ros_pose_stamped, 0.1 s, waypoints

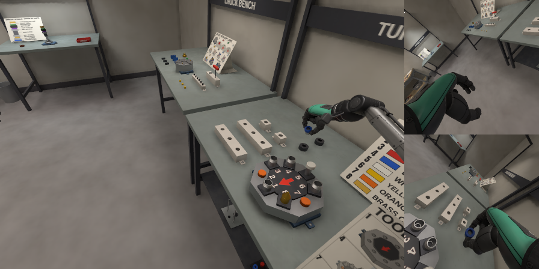R 641 -472 235, 20 -7 -98, 96 24 18, 9, tips 14 31 124, 15 65 125, 7 45 63, -10 43 56, -22 41 51. L 455 406 448, -1 0 -100, -100 -1 1, 43, tips 15 -17 125, 24 -76 125, 6 -76 125, -10 -41 66, -22 -39 59. Base. Head -6 38. Camera 88 -9 680, 78 -8 -62, -10 -99 0
right_pose: {position: {x: 0.6408, y: -0.4718, z: 0.2352}, orientation: {x: 0.617, y: 0.780, z: 0.035, w: 0.098}}
right_gripper: {position: 0.0091}
right_thumb: {thumb_x: 0.0140, thumb_y: 0.0306, thumb_z: 0.1242}
right_index: {index_x: 0.0150, index_y: 0.0645, index_z: 0.1252}
right_middle: {middle_x: 0.0066, middle_y: 0.0447, middle_z: 0.0630}
right_ring: {ring_x: -0.0100, ring_y: 0.0431, ring_z: 0.0555}
right_little: {little_x: -0.0220, little_y: 0.0415, little_z: 0.0508}
left_pose: {position: {x: 0.4548, y: 0.4059, z: 0.4479}, orientation: {x: 0.711, y: -0.704, z: -0.005, w: 0.002}}
left_gripper: {position: 0.0433}
left_thumb: {thumb_x: 0.0153, thumb_y: -0.0174, thumb_z: 0.1245}
left_index: {index_x: 0.0237, index_y: -0.0758, index_z: 0.1254}
left_middle: {middle_x: 0.0064, middle_y: -0.0757, middle_z: 0.1254}
left_ring: {ring_x: -0.0101, ring_y: -0.0406, ring_z: 0.0663}
left_little: {little_x: -0.0215, little_y: -0.0385, little_z: 0.0595}
base: {forward: 0.0000, left: 0.0000, turn_left: 0.000}
head: {pan: -0.103, tilt: 0.664}

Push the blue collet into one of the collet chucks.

right_pose: {position: {x: 0.6311, y: -0.4563, z: 0.2131}, orientation: {x: 0.686, y: 0.724, z: 0.065, w: 0.022}}
right_gripper: {position: 0.0000}
right_thumb: {thumb_x: 0.0147, thumb_y: 0.0415, thumb_z: 0.1212}
right_index: {index_x: 0.0168, index_y: 0.0529, index_z: 0.1220}
right_middle: {middle_x: 0.0066, middle_y: 0.0448, middle_z: 0.0630}
right_ring: {ring_x: -0.0102, ring_y: 0.0429, ring_z: 0.0556}
right_little: {little_x: -0.0217, little_y: 0.0414, little_z: 0.0508}
left_pose: {position: {x: 0.4548, y: 0.4056, z: 0.4473}, orientation: {x: 0.711, y: -0.703, z: -0.002, w: 0.004}}
left_gripper: {position: 0.0442}
left_thumb: {thumb_x: 0.0154, thumb_y: -0.0165, thumb_z: 0.1242}
left_middle: {middle_x: 0.0063, middle_y: -0.0761, middle_z: 0.1252}
left_ring: {ring_x: -0.0102, ring_y: -0.0407, ring_z: 0.0661}
left_little: {little_x: -0.0210, little_y: -0.0386, little_z: 0.0592}
base: {forward: -0.0005, left: 0.0001, turn_left: 0.000}
head: {pan: -0.102, tilt: 0.661}
